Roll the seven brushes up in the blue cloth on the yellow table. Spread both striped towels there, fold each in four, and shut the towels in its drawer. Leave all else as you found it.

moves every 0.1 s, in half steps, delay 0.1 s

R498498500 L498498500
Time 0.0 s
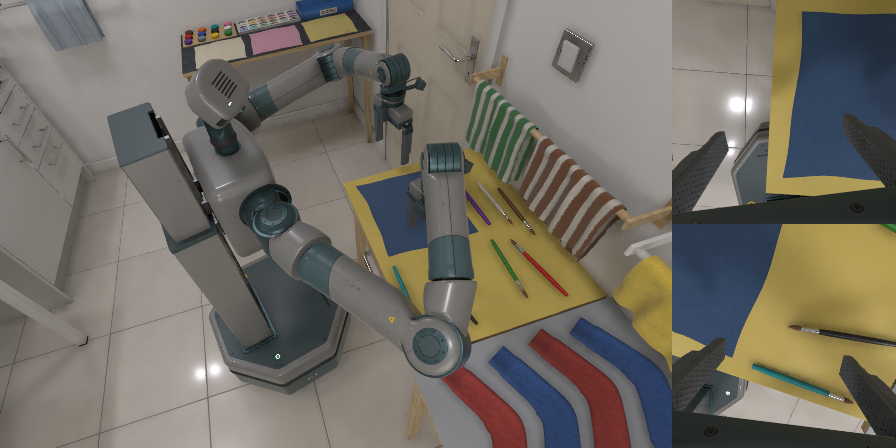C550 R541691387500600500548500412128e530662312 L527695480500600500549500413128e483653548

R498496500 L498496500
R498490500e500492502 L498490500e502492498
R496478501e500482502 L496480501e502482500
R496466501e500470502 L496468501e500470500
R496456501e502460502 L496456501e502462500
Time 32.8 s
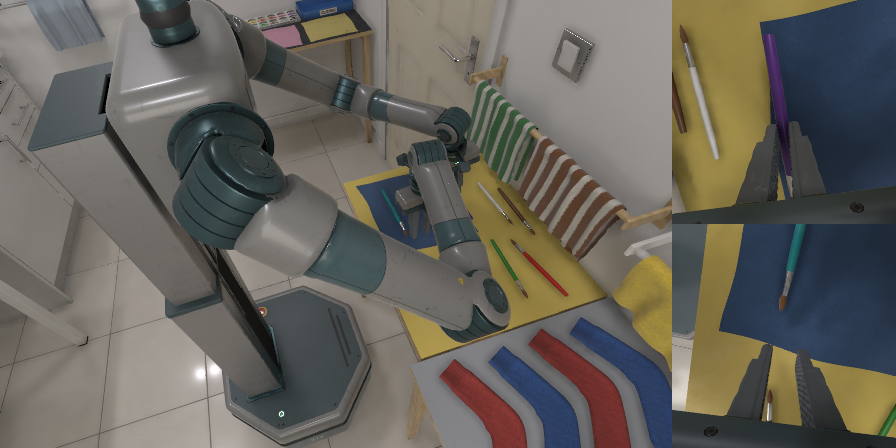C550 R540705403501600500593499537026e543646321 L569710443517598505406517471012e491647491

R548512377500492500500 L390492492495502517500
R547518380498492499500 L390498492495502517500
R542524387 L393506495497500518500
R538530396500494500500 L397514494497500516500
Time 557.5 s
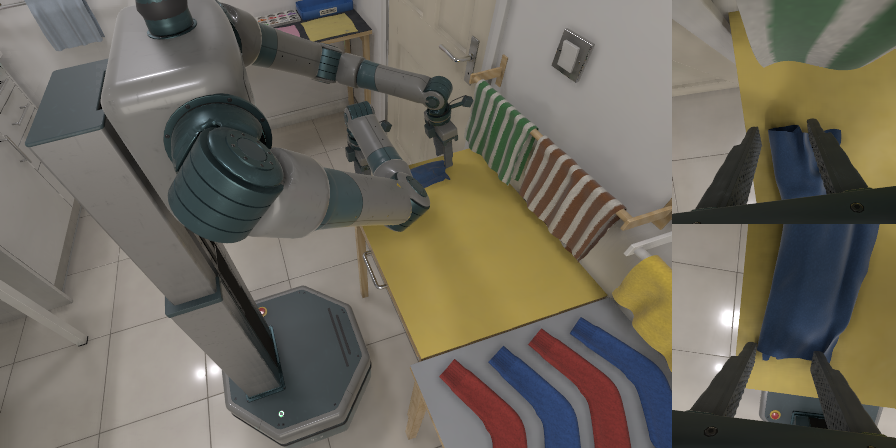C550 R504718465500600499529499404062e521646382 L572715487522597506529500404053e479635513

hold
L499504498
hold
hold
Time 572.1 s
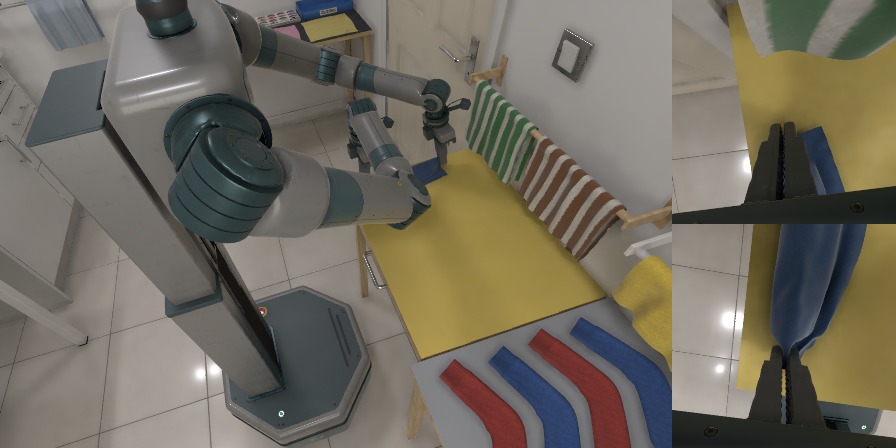C550 R505715466500600500529500404005e521645382 L571715487521598506528500404003e478636513

hold
hold
R499494498 L499494498
R498490499 L499490498
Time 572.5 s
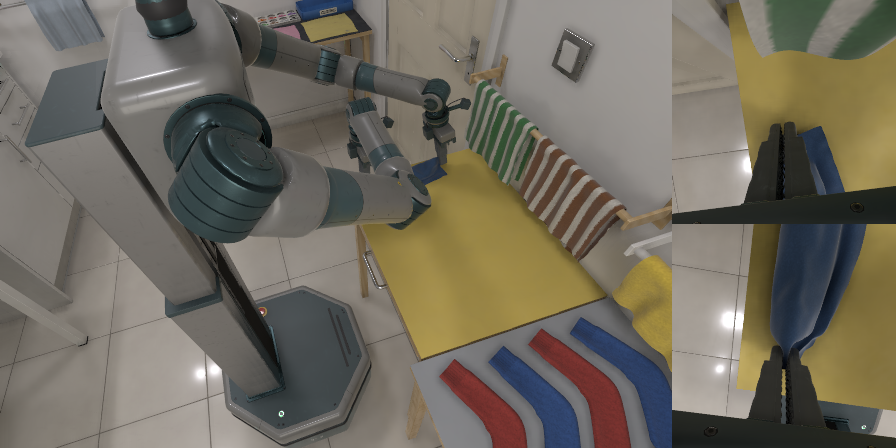C550 R505715466500600500529500404005e521645382 L571715487521598506528500404003e478636513

R500484500 L497484497
R500480500 L497482497
R499476502 L496478499
R499474502499502502500 L496478499502500499500
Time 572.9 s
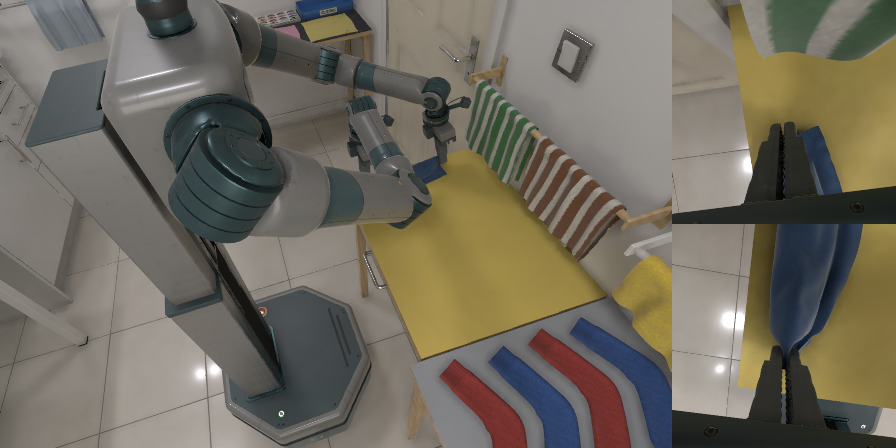C550 R505713466501600500529500404005e522645383 L571714486521598506528500404003e478636514

R499474502 L496476499
R499474502 L496476499
R498478501 L498476499
R498482501 L498476499500498500500
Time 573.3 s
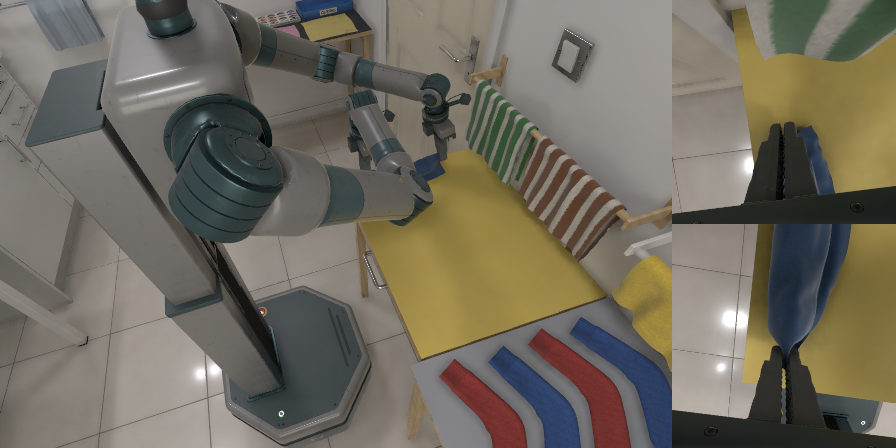C550 R506709467500600500528500404005e522644384 L570711487522597507528501404003e478635515

R498488499 L499480498
L497482497
hold
hold
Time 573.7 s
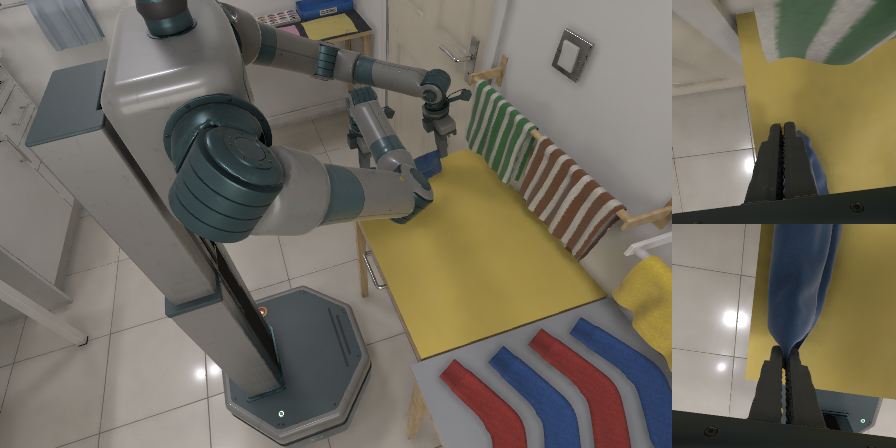C550 R505707467500600500528500404005e522643384 L570708487522597507529501404003e478634515

hold
hold
hold
hold
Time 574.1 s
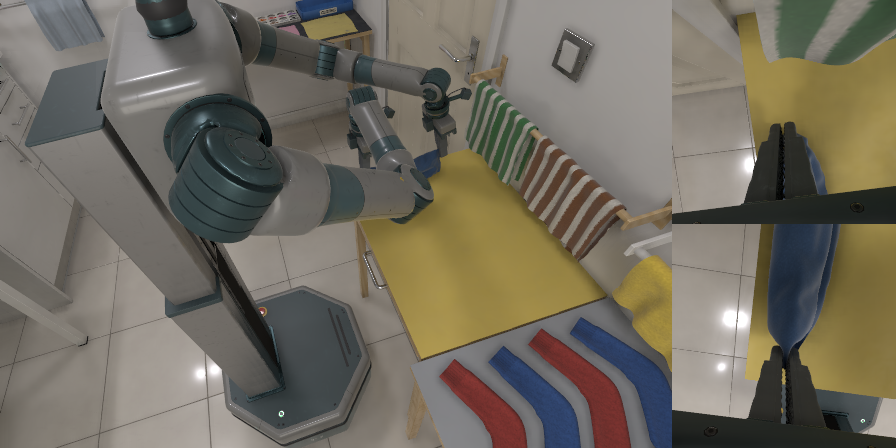C550 R505707467500600500528500404005e522643384 L570707487521597507529501404003e478633516

hold
hold
hold
hold
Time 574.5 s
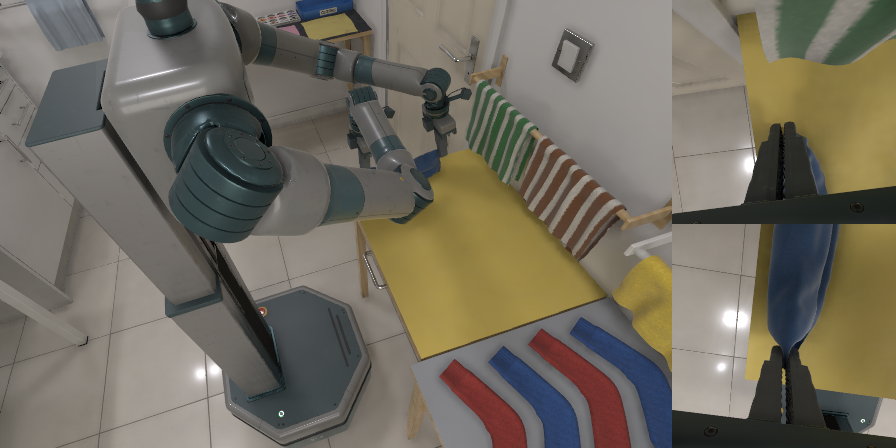C550 R505707467500600500528500404005e522643384 L570707487521597507529501404003e478633516

hold
hold
hold
R498496499504500501500 L498496499504500501500
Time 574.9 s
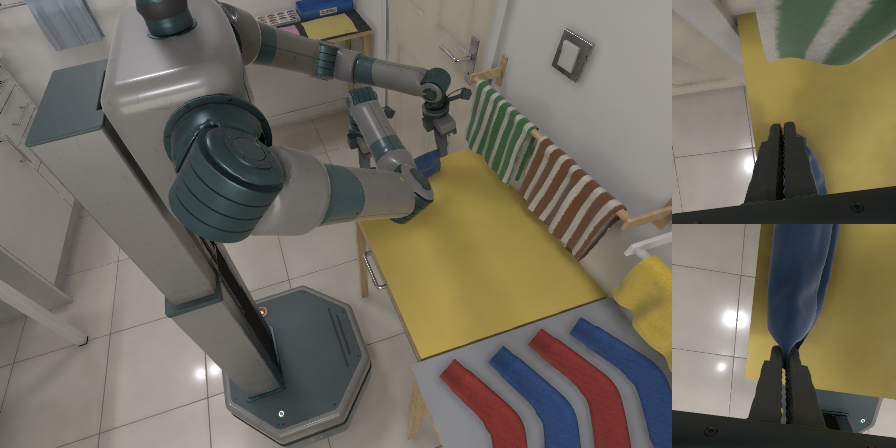C550 R505707467500600500528500404005e522643384 L570707487521597507529501404003e478633516

R498496499508500502500 L498496499508500502500
R498496501511500503500 L498494501512500502500
R498494501516500503500 L498494501515500505500
R497494503518500503500 L497494503517500505500
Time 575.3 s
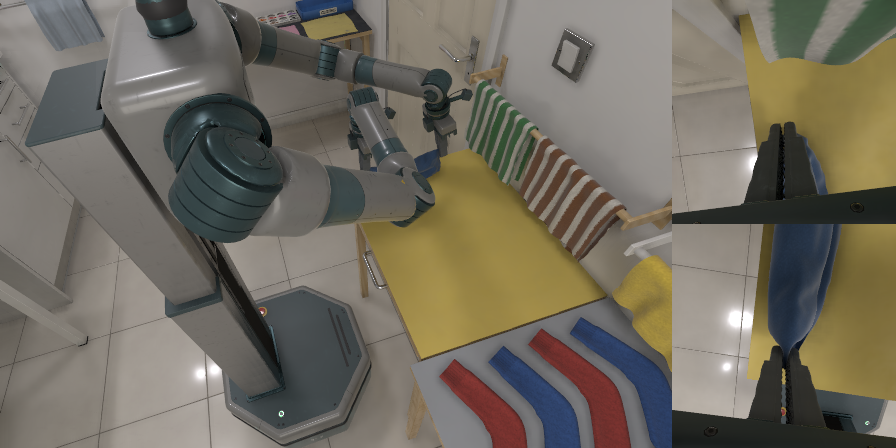C550 R505707468498600505528505404005e523644381 L570707487520597512529506404003e479633515

R497496503519500506500 L497494503519500506500
R496496505521500506500 L496494505521500506500
R499496504521500506500e515514458 L497494503523500507500
R499494504523500507500 L498492506525500508500
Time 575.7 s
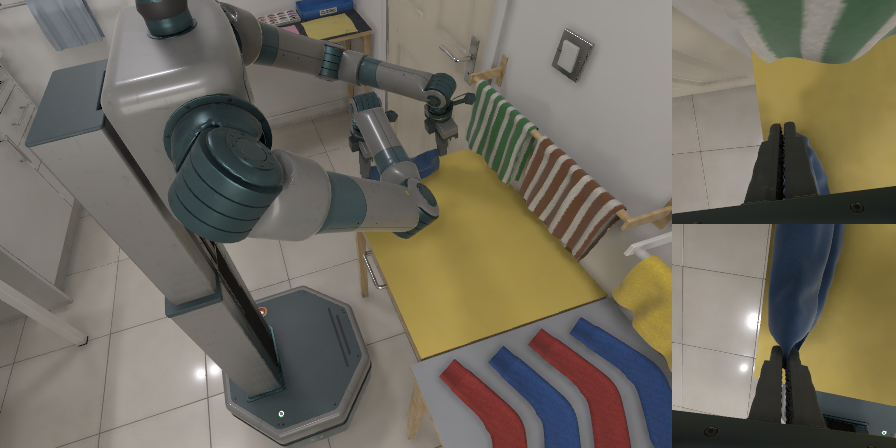C550 R505707469496599514528514405005e524646377 L570707488518596520529515405003e482633513

R498492506525500508500 L496492505525500508500
R496492505527500508500 L496492505527500506500
R496494505529500509500 L496492505527500506500
R496494507529500507500 L496492507529500507500
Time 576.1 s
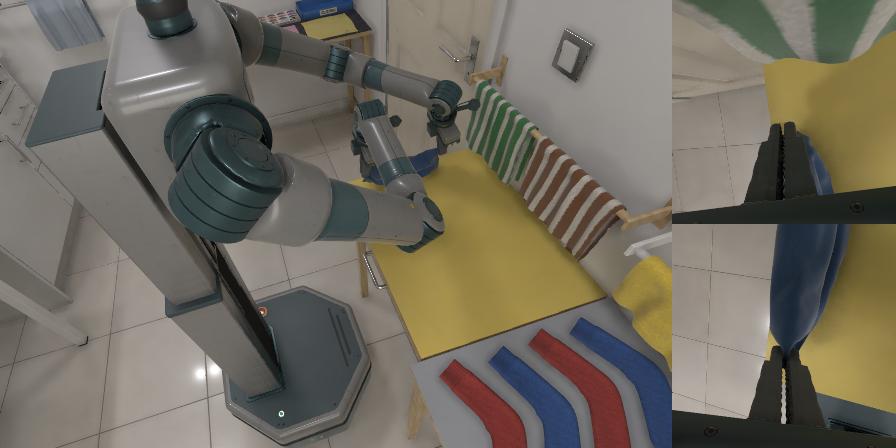C550 R505706470492596526527528408005e526649370 L569706489514593533528528408003e486632509

R496494505529500507500 L496492507529500509500
R496492507529500507500 L496492507531500509500e538494465
R496492507531500509500 L496492505531500509500e538494463
R496494507531500509500 L498490506531500509500
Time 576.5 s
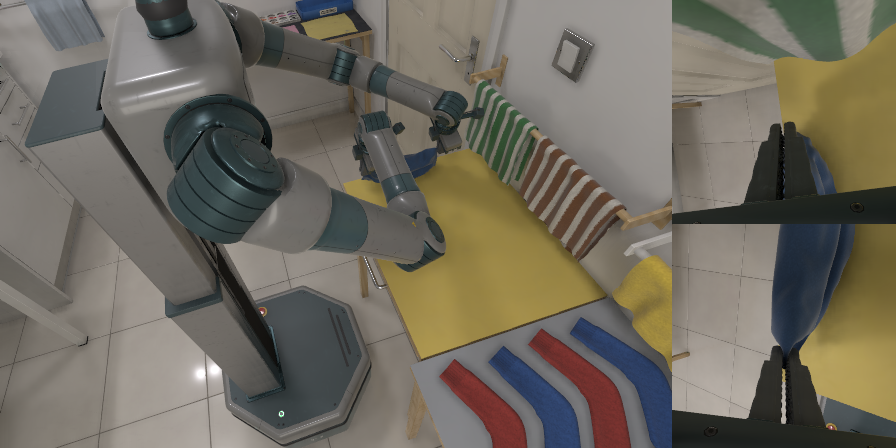C550 R505705471488590541526543413005e526654361 L569705490510588547526543414003e491632505

R496494505529500509500 L496492505529500509500
R498494506529500507500 L496492505529500509500
R496492505527500506500 L496492507527500506500
R496494505527500508500 L496492507527500506500
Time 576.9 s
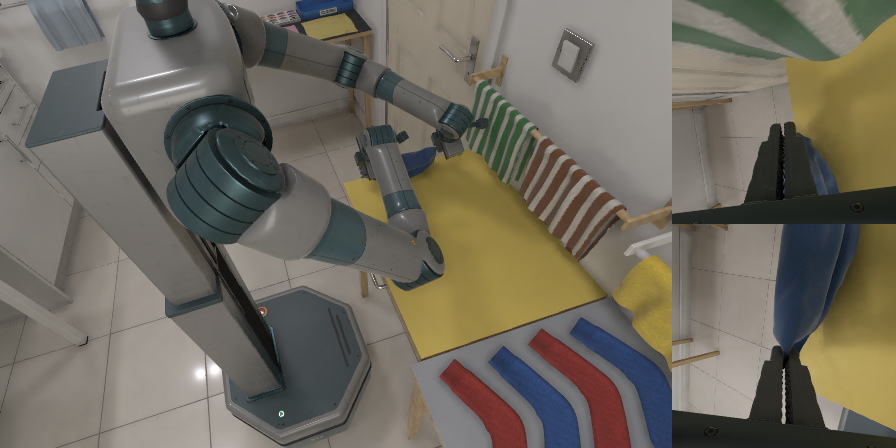C550 R504704472484582554523557421005e525658353 L569704491506580560523557421003e496632500

R496494505525500508500 L496492505525500506500
R498494506523500507500 L496494505523500507500
R496494505523500507500 L497494503521500506500
R497494503522500504500 L497494503519500506500
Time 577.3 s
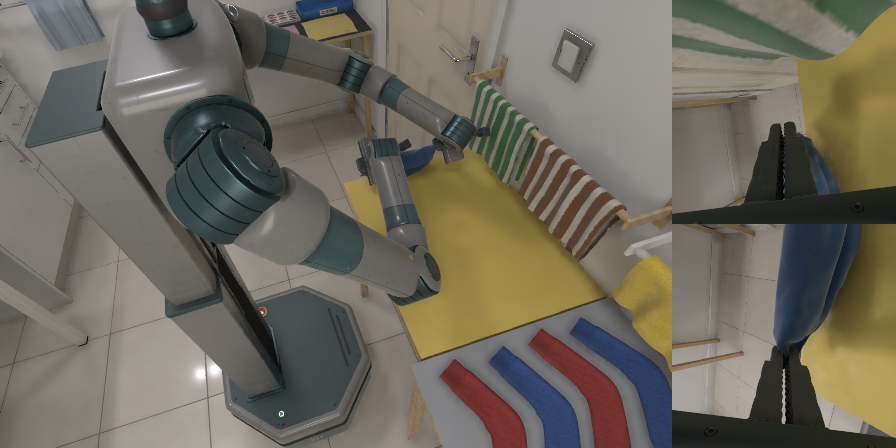C550 R504704473480574564521567429005e522661346 L568704493503571570521568430003e500632495

R497494503520500504500 L497494503519500506500
R497494503518500503500 L497494503517500505500
R499496502513500504500e499502483 L498494501513500504500
R499496502510500503500 L498496501510500503500
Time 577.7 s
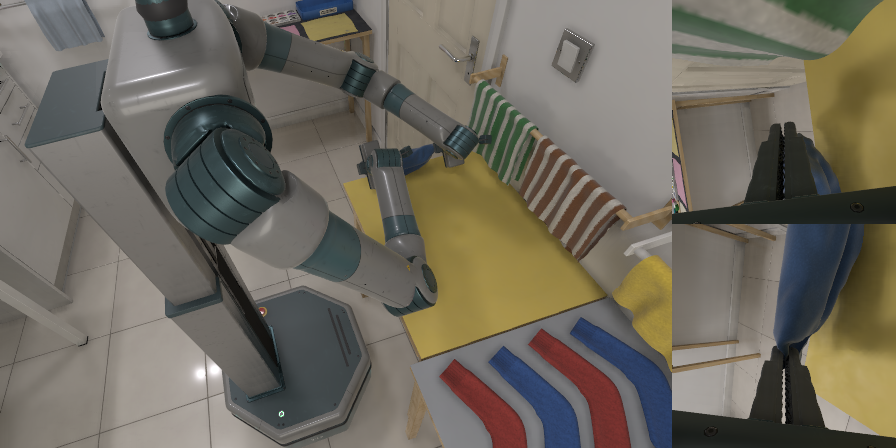C550 R504703474479567571519575436005e520664342 L568703493501564576519575437003e502633490

L498496499
R498498499
hold
hold
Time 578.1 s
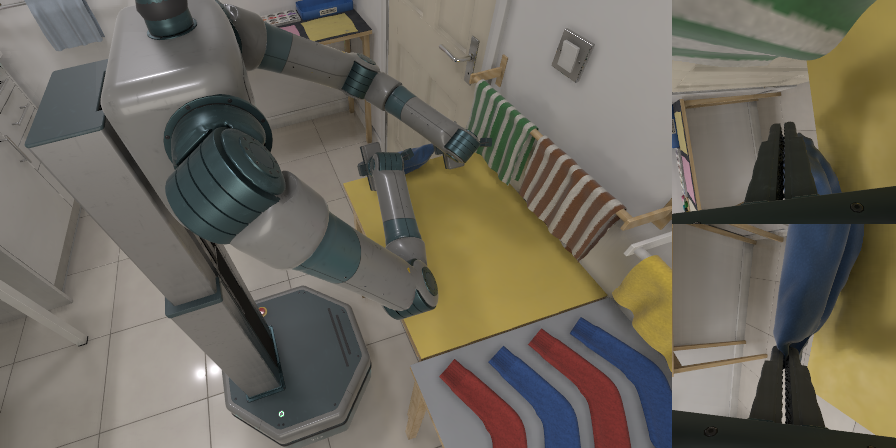C550 R504703474478564573518577438005e520664340 L568703494500562578518577439003e503633489

hold
hold
hold
hold
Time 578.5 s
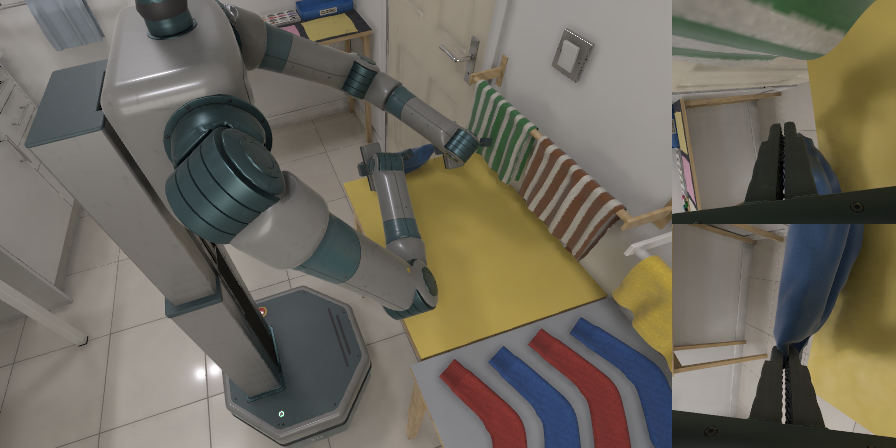C550 R504703474478564573518577438005e520664340 L568703494500562578518577439003e503633489

hold
hold
hold
hold
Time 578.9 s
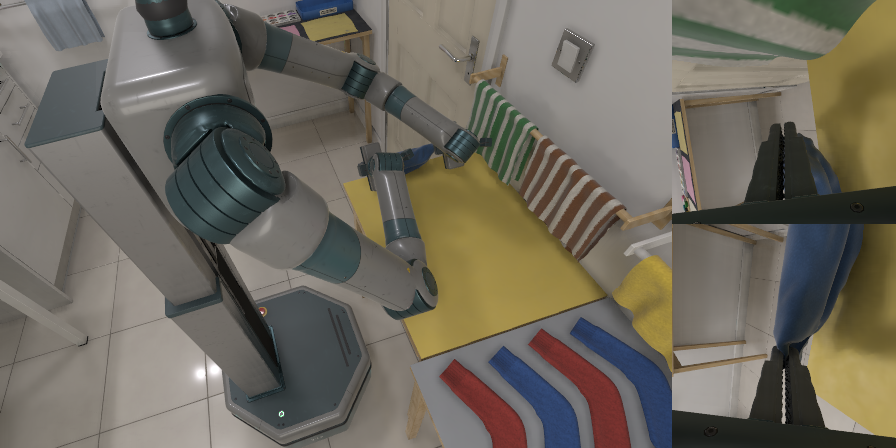C550 R504703474478564573518577438005e520664340 L568703494500562578518577439003e503633489

hold
hold
R499500498 L499500498
R499504498 L499504498
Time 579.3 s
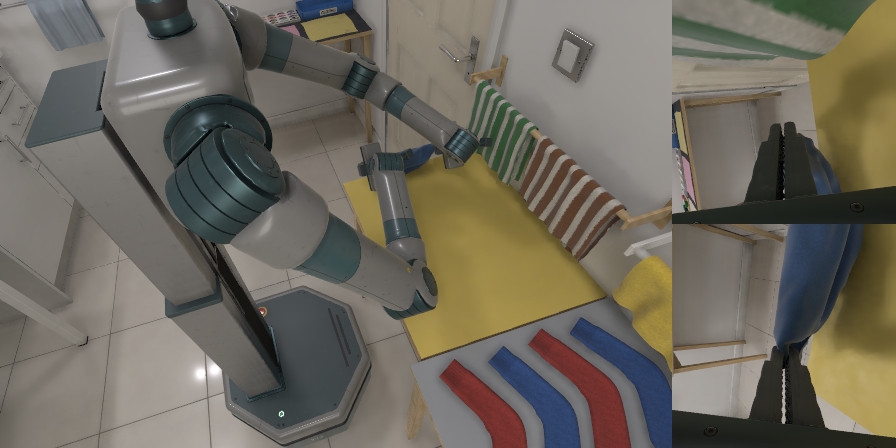C550 R504703474478564573518577438005e520664340 L568703494500562578518577439003e503633489

R499508498 L499506498
R499510498 L499508498
R499512496 L499510496
R497512495 L500512494
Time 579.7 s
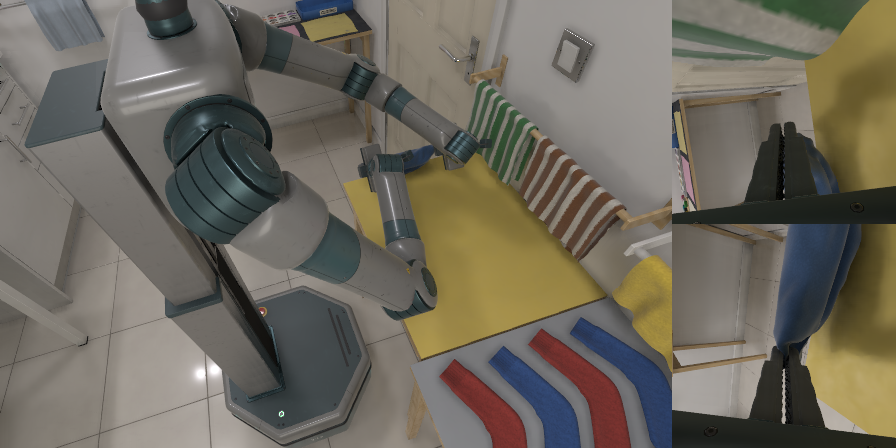C550 R504705474478564573518577438005e520664340 L568704494500562578518577439003e503634488

R498514493 L500514494
R498514491 L500514492
R500516492 L500516492
R501516490 L501516490
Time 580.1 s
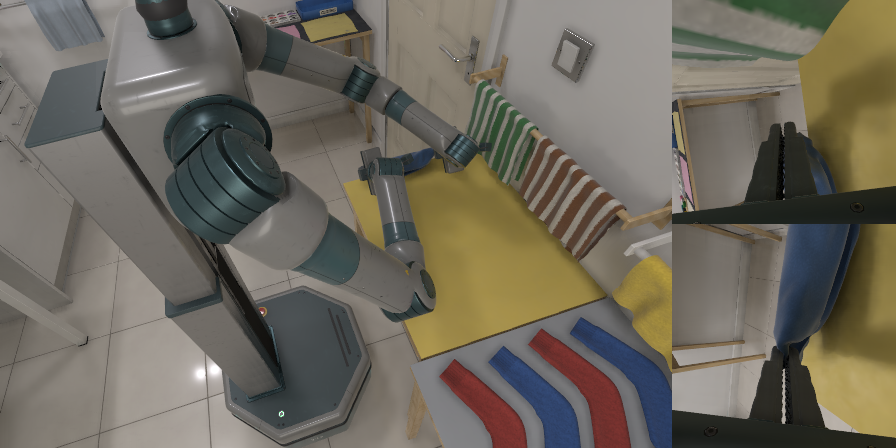C550 R504707473478564573518577438005e519665339 L568707493500562578518577439003e503635486

R501516490 L501516490
R502516488 L501516490
R502516488 L502514488
R502516486 L502514488
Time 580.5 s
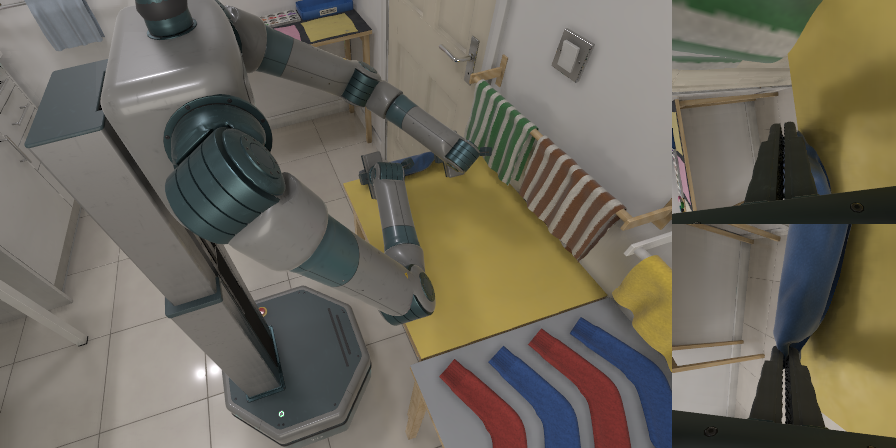C550 R504710472478564573518577438005e519665338 L569710491500562578518577439003e503636484

R502514486 L502514486
R502514486 L502514486
R502512488 L500512487
R502512488 L502510488
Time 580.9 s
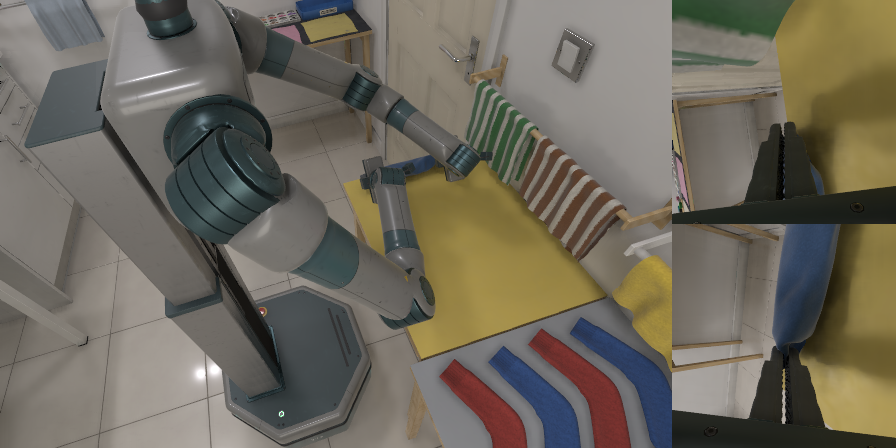C550 R505712470478564573518577439005e518665336 L569712490500562578518577439003e504637481

R502510488 L502508488
R502508488 L502506488
R502506488 L502506488
R501504490 L501504490
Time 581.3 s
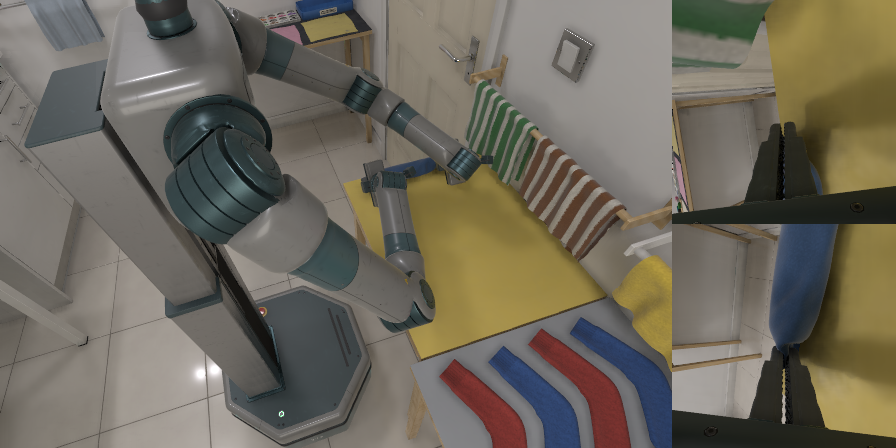C550 R505714469478564573518577438005e518666335 L570714488500562578518577439003e504638478

R500502494
hold
hold
hold
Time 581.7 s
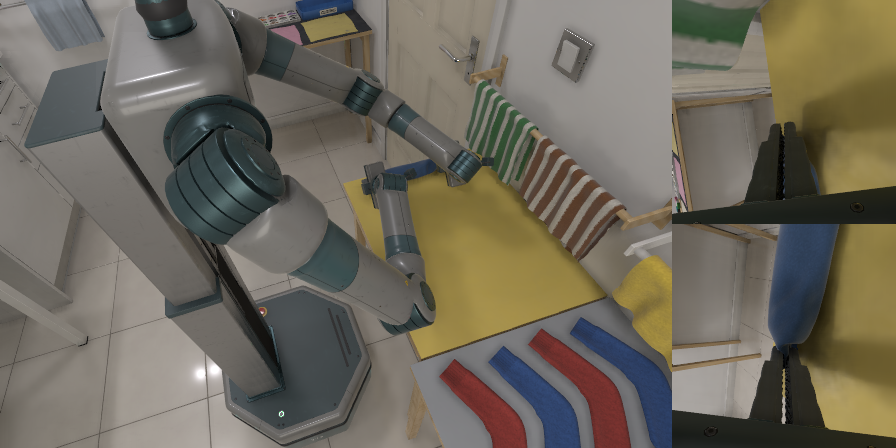C550 R506715468478564573518577438005e518666334 L570715487500562578518577439003e505639477

hold
hold
hold
hold
R498498499500500500514 L498498499501500498514
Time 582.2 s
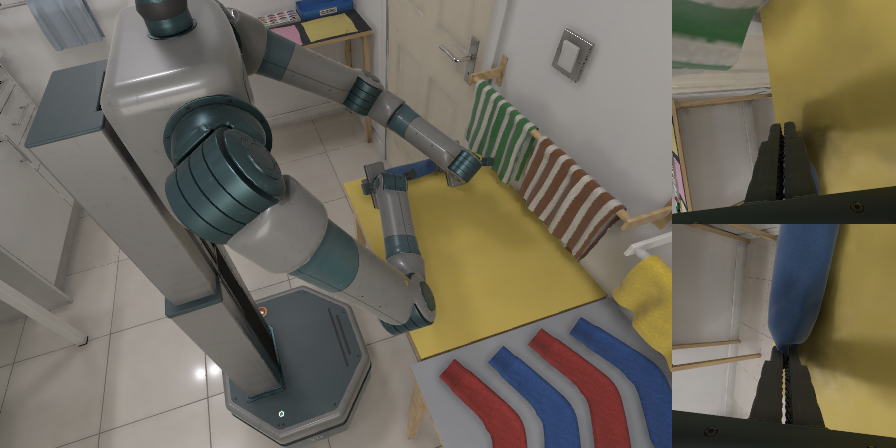C550 R506715468478564573518577438005e518666333 L570715487500562578518577439003e505639477

R498500499500500500504 L498498499501500498505
R498500499500500500506 L498498499500500500510
hold
L498498499
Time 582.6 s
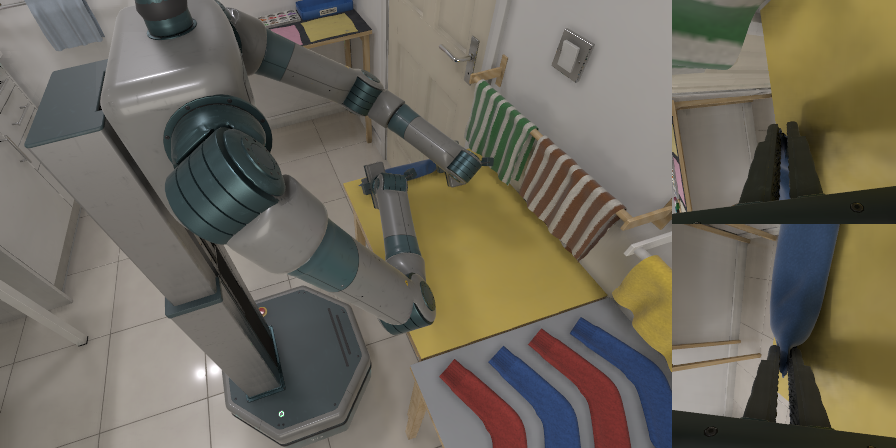C550 R506715468478564573518577438013e518666334 L570715487501562578519577439013e504639477

hold
R499498498500500500507 L498498499500500500507
hold
R497498497 L501498498
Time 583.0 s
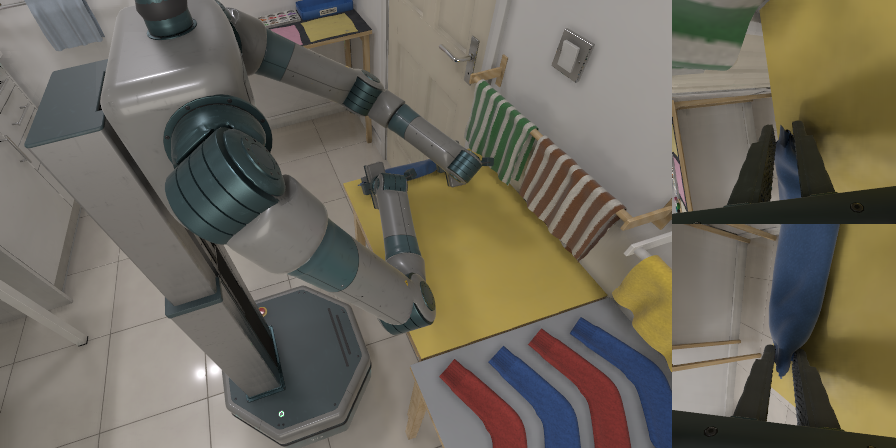C550 R506715468478564573518577438020e518666334 L570715487500562578518577439020e505639477

R491496495 L508494500
R484492491 L515490498
R479486487 L521482498
R476482482500500500503e499502483 L523476492501500498504e522480482
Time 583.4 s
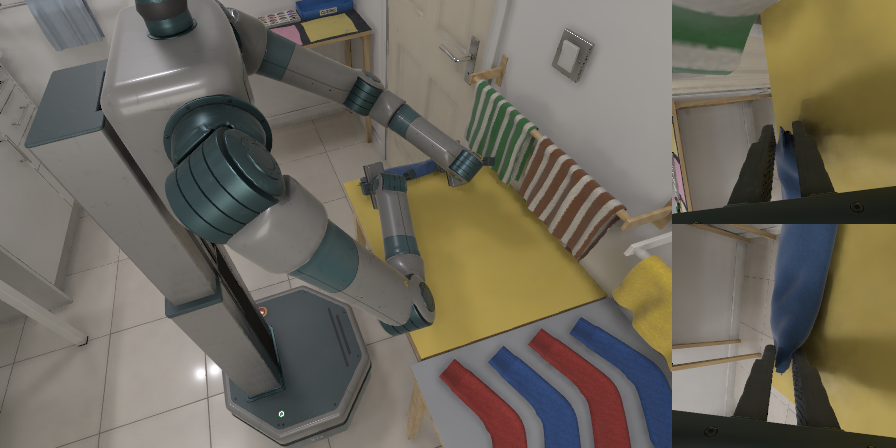C550 R505715467478564573518577438020e518666333 L571715487500562578518577439020e505638476

R478476477e500500479 L522468488
R481472471498500499500e505498476 L519464485496500499500
R490468470494500498500e510494482 L513460479487500496500
R497464470489500497504e517490491 L507456477479500494504
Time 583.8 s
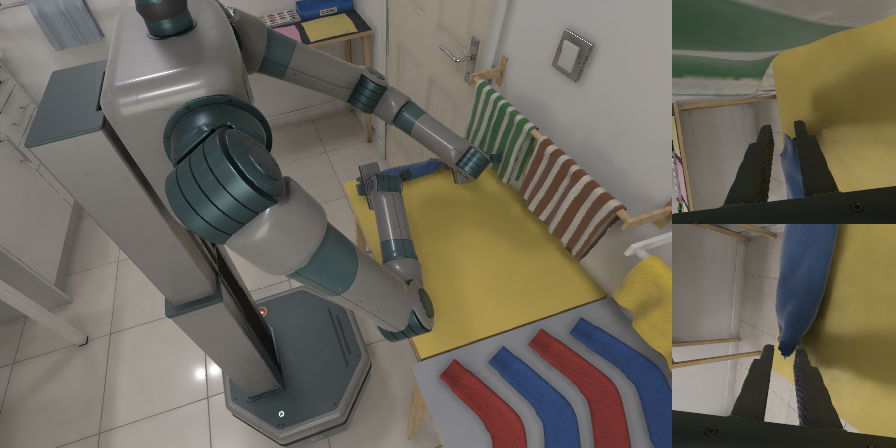C550 R502711463478565573518576438023e517666329 L575710485501563578519576438024e508634476

R500460471483500495500e524484503 L501456477475500492500
R505460470479500494500 L499458477473500492500
R509462471477500493500 L496460478475500492500
R511464472477500493500 L496464480477500493500
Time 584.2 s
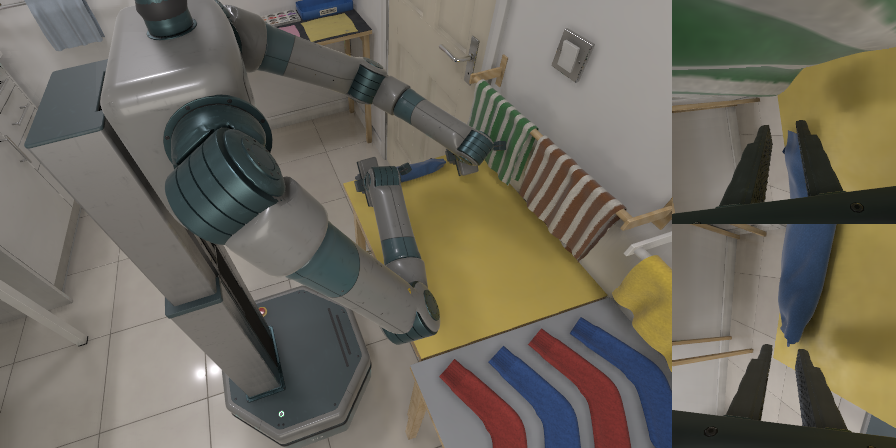C550 R502706459480570568520571433027e520665329 L576705482503571570521568430028e507632482

R511468476479500494500 L494468484481500494500
R510470480481500494503 L495476488487500496505
R510474482483500495500 L496484493
R508480486487500496500 L497490495496498499497
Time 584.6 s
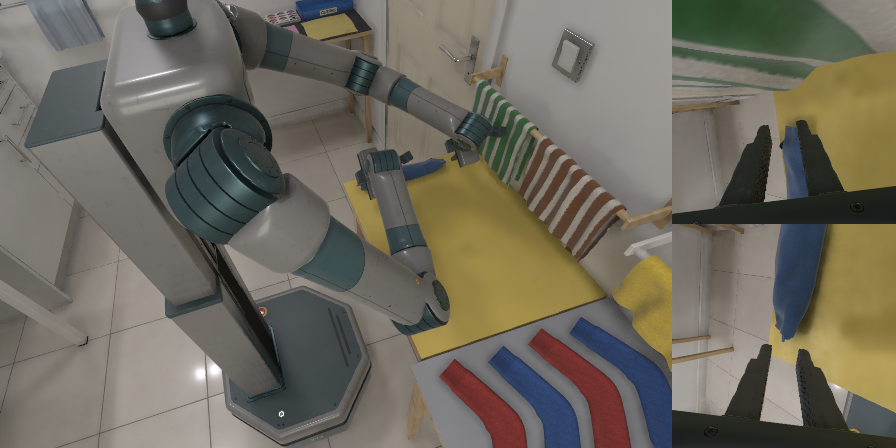C550 R504701455482578560522562425030e524662332 L576700479506578562523559423033e505631488

hold
hold
hold
hold
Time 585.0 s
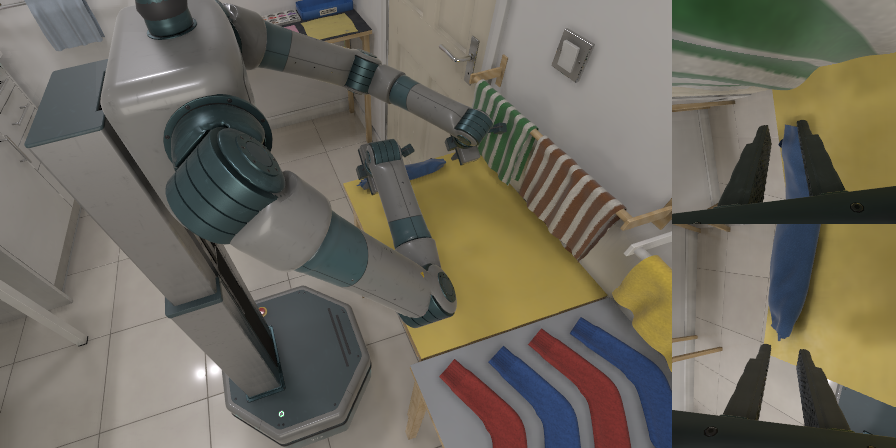C550 R505699454484582555523557421030e527660334 L576699479506579561524558422030e505630489

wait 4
R498498499
R498498501
hold
hold
hold
R503496484501498496500 L496498493
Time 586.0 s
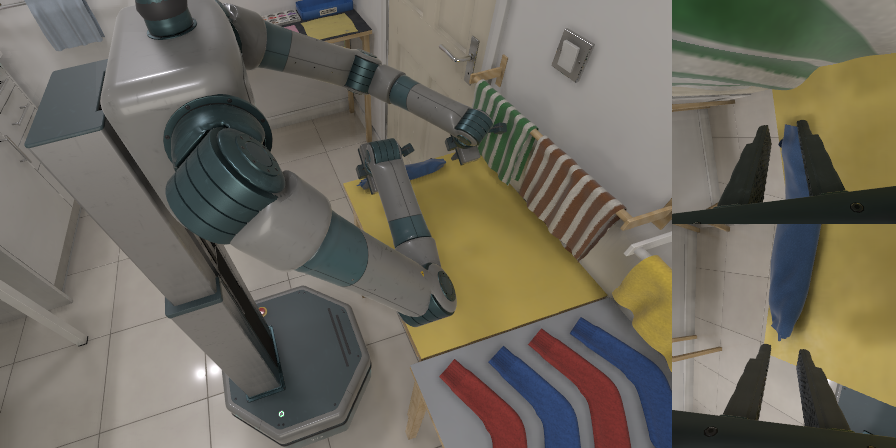C550 R505699454484582555523557421030e527660335 L575699479506579561524558422030e505630489

R507492469502498492500 L495496488
R514490452503496489500 L495494482
R517488443504496487500 L494492477
R521488437505496485500 L495490475
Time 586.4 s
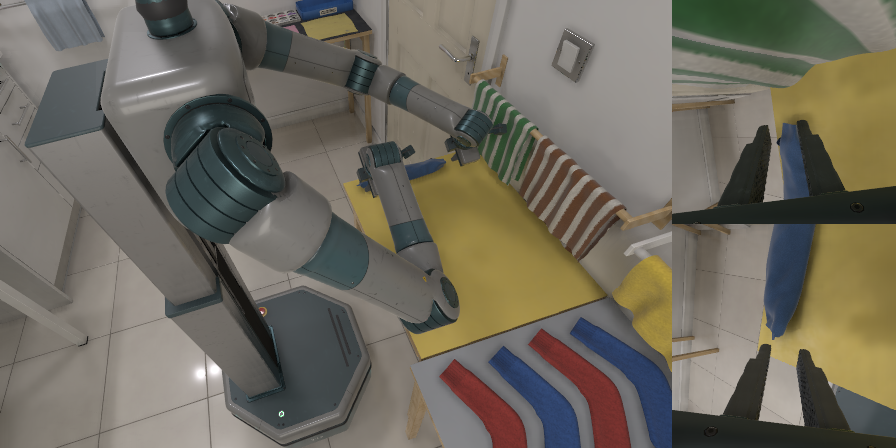C550 R506698450486582556526557422030e527659331 L575698477506579560524558422030e505631488

R527486433505496483504e516484427 L495490474500502500500
R530486428506496481500e516478419 L496490472497506497500
R536484423506494481500e516474413 L497490470494510492500
R539484418506494479497e512472405 L497490468491514489500
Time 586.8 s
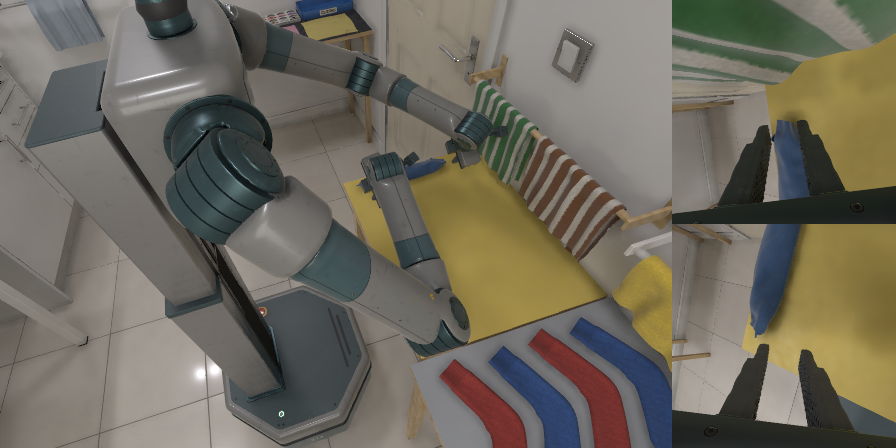C550 R511696439493581558533557425034e529658320 L575697473507580560523557421030e505631487

R544484415507494477500 L498488466488516484500
R549484413507494477500 L498488464486520483500
R554486410508494475500 L499486462485522481505
R559484407508492475500 L499488460483522480500
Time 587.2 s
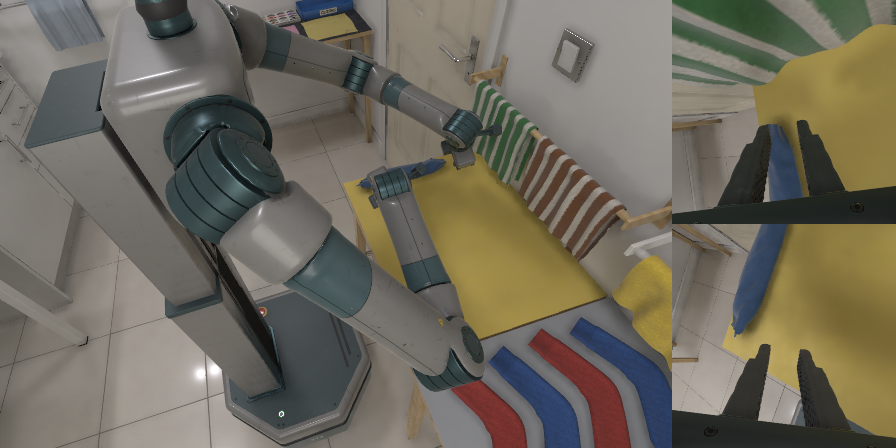C550 R518694426500579561542555428031e531653305 L575696468519582554520550416034e503632491

R564486405508492473500 L501486461484522478497
R569484404509492471504e494438381 L504486459484524478500
R571486402509492471500 L504486459484526478500
R575484404509492469497 L504486457482526478500
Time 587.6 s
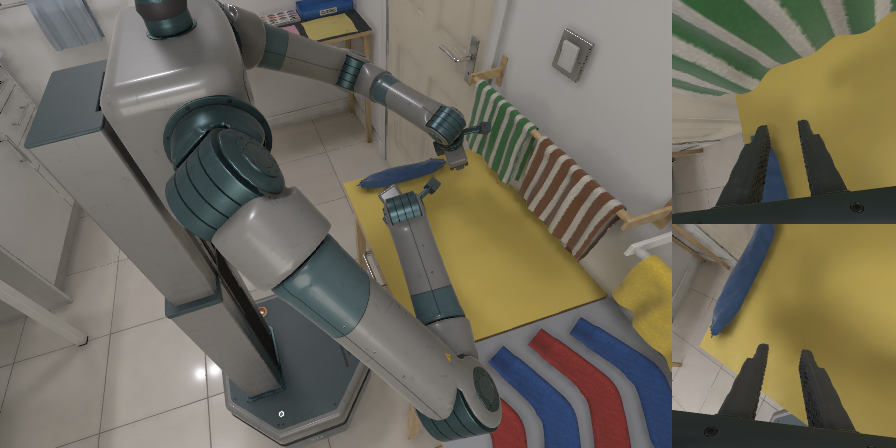C550 R529692412509576565553552433035e530646286 L576694462534583543515541410032e498633496

R579486403509492469500 L504486457482526476500
R583486404509494469500 L507486456480526475500e466502536
R586486403507494469500 L507484456480528475504
R589486406509492469500 L509486455480528475500
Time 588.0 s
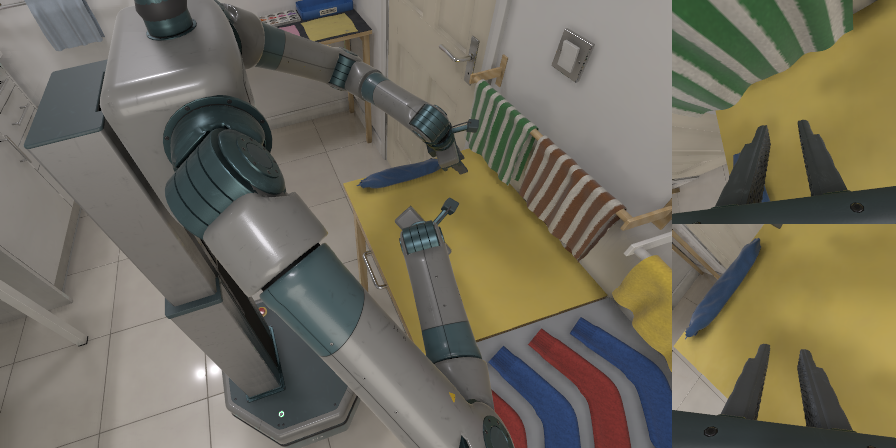C550 R541690397518570569564545437032e527635268 L577692455550581529506531405032e492634502

R591486406509492469500 L509486455480528475500
R594488409509492469505 L511486455482528476497
R595488414509492469500 L511486455480528475500
R596488416509492469497 L513486458482528476500
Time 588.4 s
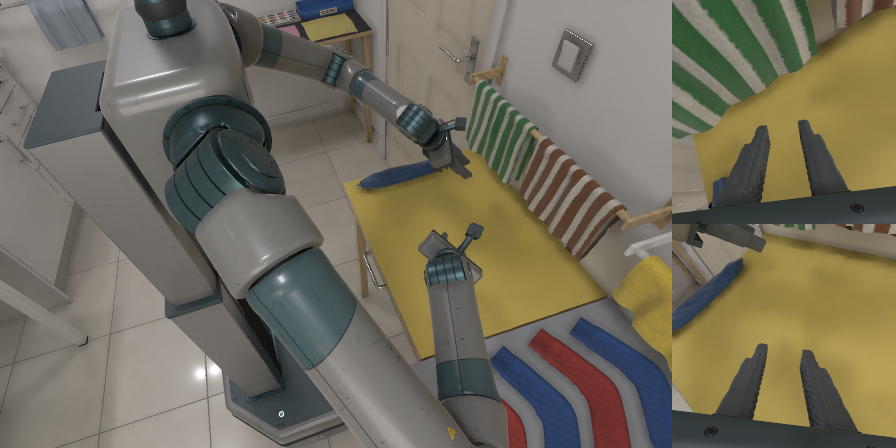C550 R556688382525563573573537443037e523623254 L579690448563576513495521402033e486635507

R597490421509494469500 L513486458480526475500
R596490424509494469500 L515486458482526476500
R597490429509494471500 L514488460482526476500
R595492435508494473500 L516490461482526476504
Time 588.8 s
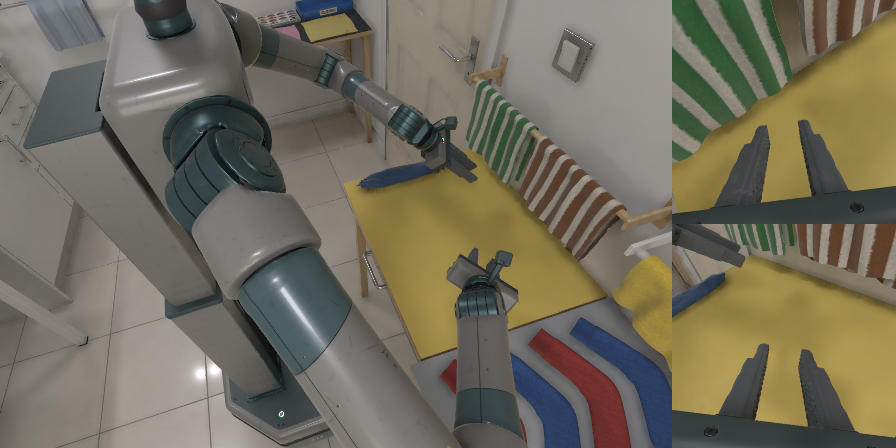C550 R571687370532555578580528447035e520614248 L581688441573568497483513402033e481637511

R595492441506494473500 L515490463482526478500e475506515
R595494449506494473500 L517490465482524478497e479506513
R593494455506494475504 L517490465484524478500e483506507
R591494463507494477500 L518492468484522478500
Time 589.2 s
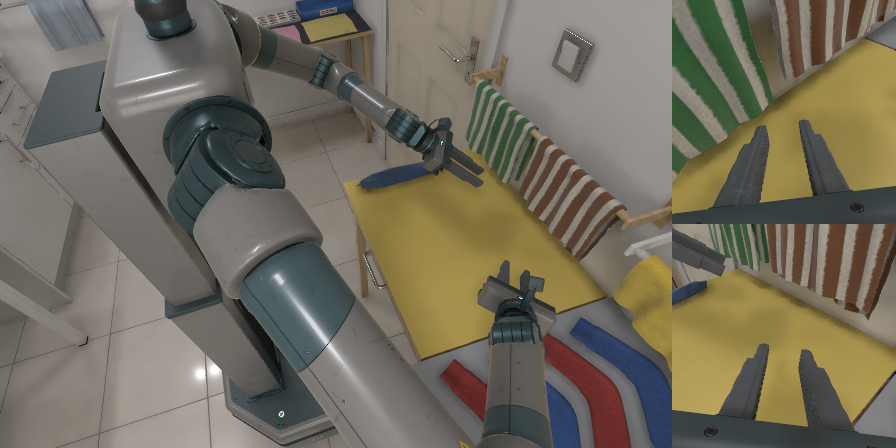C550 R587686361536546581585518451036e523608247 L584687435579558481472507404035e476638513

R586494470507494477497 L519492470485522481500
R584496479506496479500 L519494472485522481500
R579498488506496481500 L520494477487520481500
R574498497503496482500 L519496479486518483504
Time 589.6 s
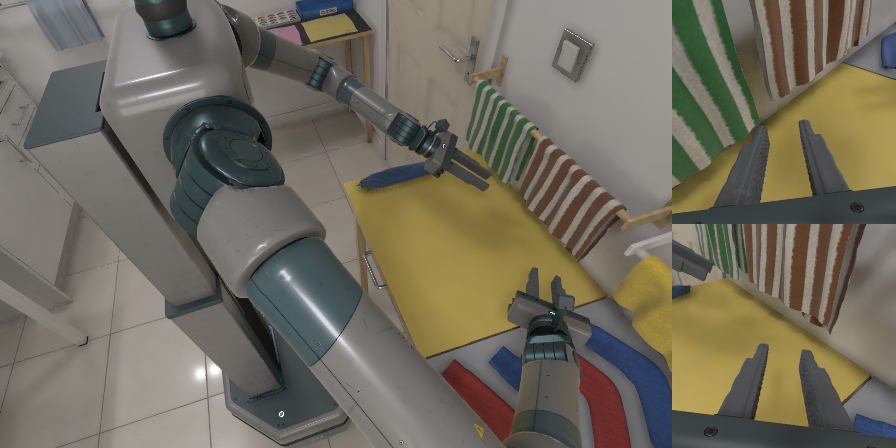C550 R601686357539538584589510455036e528607250 L588686430582547467461503408035e474640513

R565500505503496482500 L520494481488516484500
R559500513503498484500 L519498485489516486500
R549500519504498487500 L517500486489514486500
R533500516 L516500490491514489500
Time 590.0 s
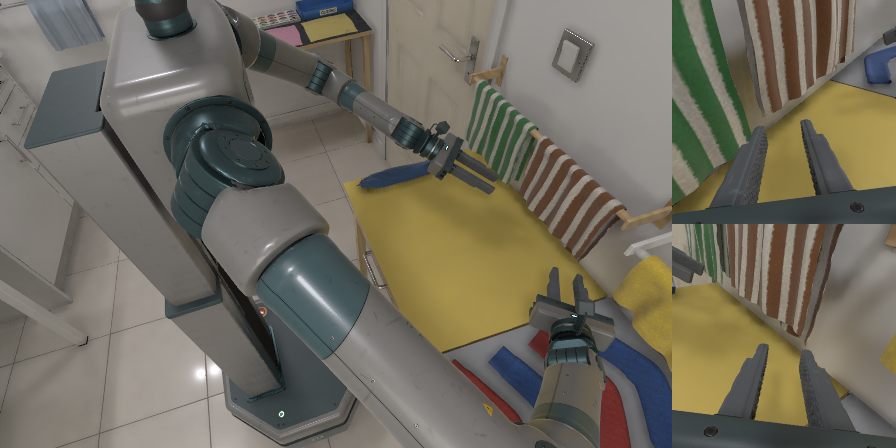C550 R611686357540533586590503457036e532610256 L591686427582538457453501412039e473642511

R517500512502500494500 L513500491491512489500
R505498506 L510496495494508492503
hold
L500498500
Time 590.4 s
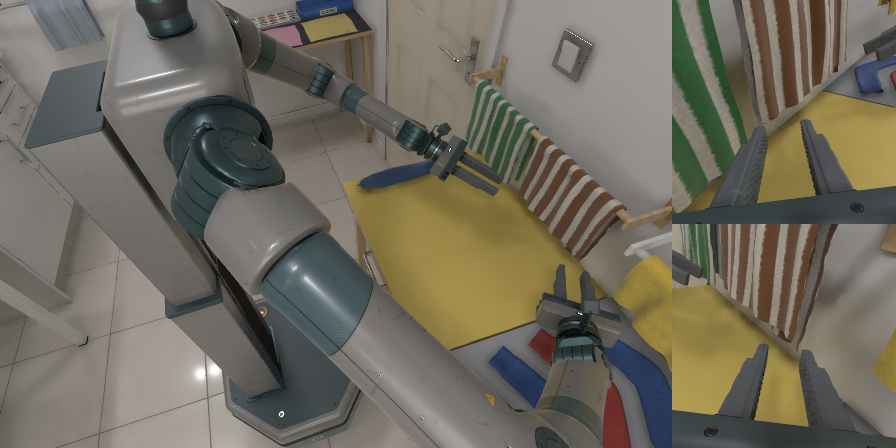C550 R615686359540531586591500457036e534613259 L594686426581532450448500415039e473644510

hold
L498498501500500500503
L498498501500500500503
L498498501500500500495
